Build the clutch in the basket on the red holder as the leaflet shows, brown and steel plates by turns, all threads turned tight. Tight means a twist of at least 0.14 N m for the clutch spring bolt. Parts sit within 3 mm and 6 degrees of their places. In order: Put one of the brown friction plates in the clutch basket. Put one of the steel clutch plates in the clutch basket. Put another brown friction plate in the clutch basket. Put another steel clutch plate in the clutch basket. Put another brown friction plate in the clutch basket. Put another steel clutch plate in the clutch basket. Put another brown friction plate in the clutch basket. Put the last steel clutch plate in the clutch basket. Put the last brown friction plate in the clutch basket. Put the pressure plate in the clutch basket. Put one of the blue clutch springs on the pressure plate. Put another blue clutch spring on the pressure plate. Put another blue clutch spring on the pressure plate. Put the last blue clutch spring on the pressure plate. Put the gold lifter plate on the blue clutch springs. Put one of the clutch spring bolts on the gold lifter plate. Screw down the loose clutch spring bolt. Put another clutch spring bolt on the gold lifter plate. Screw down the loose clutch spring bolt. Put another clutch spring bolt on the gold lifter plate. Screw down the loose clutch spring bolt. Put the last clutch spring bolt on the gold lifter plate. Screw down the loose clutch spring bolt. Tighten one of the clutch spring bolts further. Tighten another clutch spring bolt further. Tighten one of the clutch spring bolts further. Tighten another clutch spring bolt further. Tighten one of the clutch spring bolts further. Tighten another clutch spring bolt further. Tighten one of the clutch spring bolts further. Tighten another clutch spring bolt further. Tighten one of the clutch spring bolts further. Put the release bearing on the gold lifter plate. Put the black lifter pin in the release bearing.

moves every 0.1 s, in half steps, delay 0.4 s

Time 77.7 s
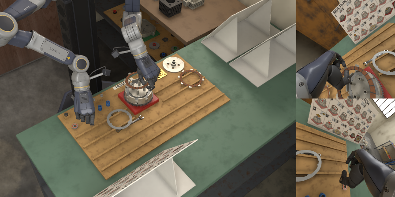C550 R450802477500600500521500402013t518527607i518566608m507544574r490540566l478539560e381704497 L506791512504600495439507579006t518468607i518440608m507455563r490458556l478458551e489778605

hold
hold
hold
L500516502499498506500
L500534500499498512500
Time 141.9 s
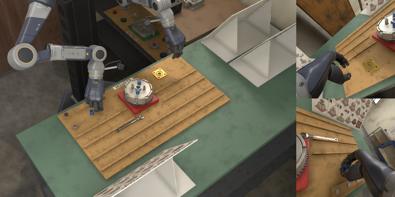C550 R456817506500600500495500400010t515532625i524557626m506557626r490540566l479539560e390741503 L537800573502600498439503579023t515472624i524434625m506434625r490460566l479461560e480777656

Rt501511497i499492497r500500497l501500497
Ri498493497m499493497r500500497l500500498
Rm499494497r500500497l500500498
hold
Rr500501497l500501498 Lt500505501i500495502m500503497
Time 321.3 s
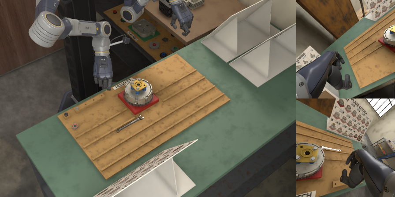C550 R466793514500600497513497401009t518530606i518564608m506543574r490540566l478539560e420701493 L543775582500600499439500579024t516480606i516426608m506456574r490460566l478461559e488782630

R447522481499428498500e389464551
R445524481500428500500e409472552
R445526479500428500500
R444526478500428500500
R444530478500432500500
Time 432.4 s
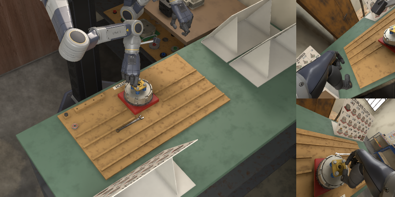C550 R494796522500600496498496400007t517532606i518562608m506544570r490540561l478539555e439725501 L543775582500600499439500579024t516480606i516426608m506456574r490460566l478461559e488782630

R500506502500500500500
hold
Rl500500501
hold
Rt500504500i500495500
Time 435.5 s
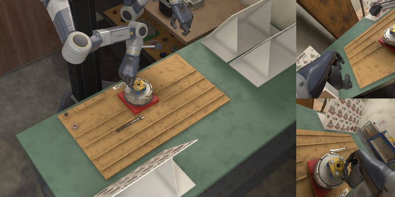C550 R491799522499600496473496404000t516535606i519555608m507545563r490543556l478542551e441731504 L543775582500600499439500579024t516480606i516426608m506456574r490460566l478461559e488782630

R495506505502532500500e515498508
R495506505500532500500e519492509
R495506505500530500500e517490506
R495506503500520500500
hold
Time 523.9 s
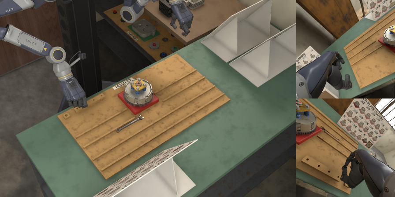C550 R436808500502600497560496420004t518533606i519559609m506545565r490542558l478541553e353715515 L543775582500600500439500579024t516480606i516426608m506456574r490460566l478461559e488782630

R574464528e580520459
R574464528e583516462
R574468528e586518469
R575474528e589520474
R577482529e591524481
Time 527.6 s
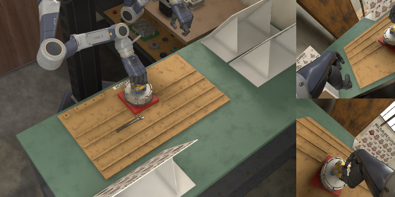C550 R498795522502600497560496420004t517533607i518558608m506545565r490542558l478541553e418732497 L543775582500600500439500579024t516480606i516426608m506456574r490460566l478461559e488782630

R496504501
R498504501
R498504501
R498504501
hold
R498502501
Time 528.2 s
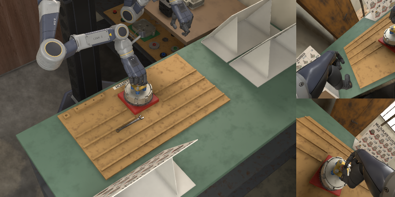C550 R497795522502600497560496420004t517533607i518558608m506545565r490542558l478541553e418733497 L543775582500600500439500579024t516480606i516426608m506456574r490460566l478461559e488782630

hold
hold
Ri501497499
R500500502t500500501i500499500
Rt500498500i500502500
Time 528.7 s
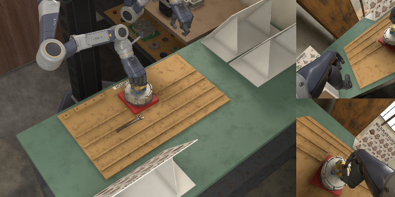C550 R497796521502600497560496420004t517533606i518558608m506545565r490542558l478541553e418733497 L543775582500600500439500579024t516480606i516426608m506456574r490460566l478461559e488782630

Rt500496501i499503500
R498498501t500495501i499505500
Rt500495500i499507499m500499502r500500502l500500502
R500490502t500498499m500499505r500500503
R500484502m500500506r500499504l501498503
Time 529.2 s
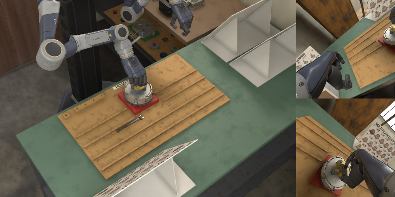C550 R497796521502600497560496420005t517532606i518559609m506545565r490542558l478541553e418733497 L543775582500600500439500579024t516480606i516426608m506456574r490460566l478461559e488782630

R500480502m500500506r500500504l501498504e501488496
R498476500m500500504r500500502l500499502e501482494
R498474500r500500502l500500502
R500478502m500500501r500500502l500500502
R500486502m500500501
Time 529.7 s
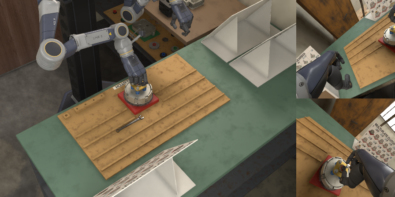C550 R497794522502600497560496420014t517527606i517567608m506544570r490541561l478540556e418733497 L543775582500600500439500579024t516480606i516426608m506456574r490460566l478461559e488782630

Ri500499500r500500502
Rr500499501l501500501
R498500501
Rr500499501
hold
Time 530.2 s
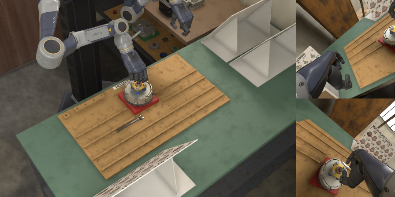C550 R497789521502600497560496420014t517527606i517567608m506544574r490541565l478539559e418730496 L543775582500600500439500579024t516480606i516426608m506456574r490460566l478461559e488782630

R490490500t499492500i499508500
R476472498502500500500
R456458494
R436454491501500502500e439468487
R421456487e418464491
R410466482e395468500
R402476479502500500500e379468514
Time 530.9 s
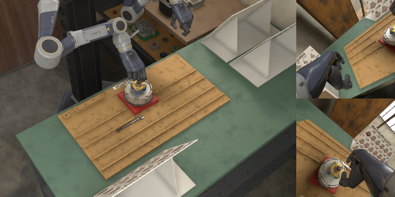C550 R495786521502600498560497420022t517521606i517573608m506544574r490540566l479539560e416729496 L543775582500600500439500579024t516480606i516426608m506456574r490460566l478461559e488782630

R400478478e370464528
R400478480501500502500e366462544
R402478481e362454561
R408478480e372448578
R418482482
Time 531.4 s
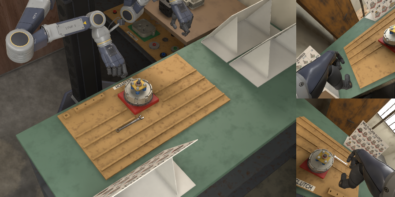C550 R473776516501600499560498420025t516519606i516574608m506544574r490540566l479539560e390720495 L543775582500600500439500579024t516480606i516426608m506456574r490460566l478461559e488782630

R443488490
R474494498
hold
hold
hold
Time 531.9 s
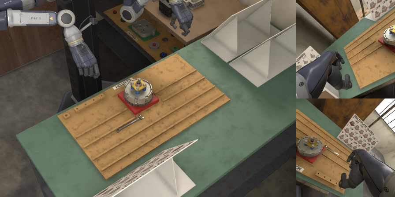C550 R447770510500600499560499420025t516519606i516574608m506544574r490540566l479539560e355708513 L543774582500600500439500579024t516480606i516426608m506456574r490460566l478461559e488782630

R500498502
hold
hold
hold
hold
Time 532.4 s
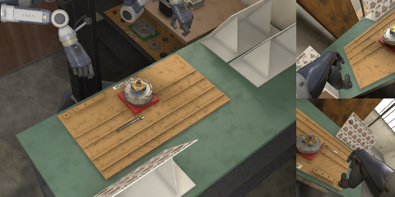C550 R444770509500600499560499420025t516519606i516574608m506544574r490540566l479539560e350706518 L543775582500600500439500579024t516480606i516426608m506456574r490460566l478461559e488782630

hold
hold
hold
hold
hold
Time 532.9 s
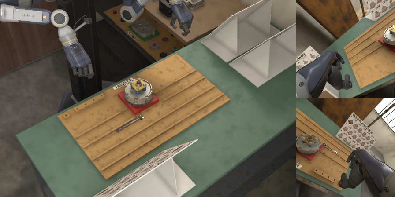C550 R444770509500600499560499420025t516519606i516574608m506544574r490540566l479539560e350706518 L543775582500600500439500579024t516480606i516426608m506456574r490460566l478461559e488782630

hold
hold
hold
hold
hold
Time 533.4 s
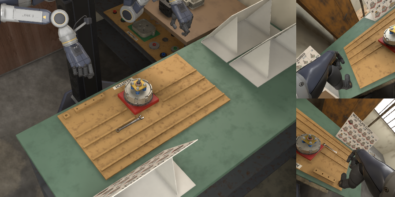C550 R444770509500600499560499420025t516519606i516574608m506544574r490540566l479539560e350706518 L543775582500600500439500579024t516480606i516426608m506456574r490460566l478461559e488782630

done
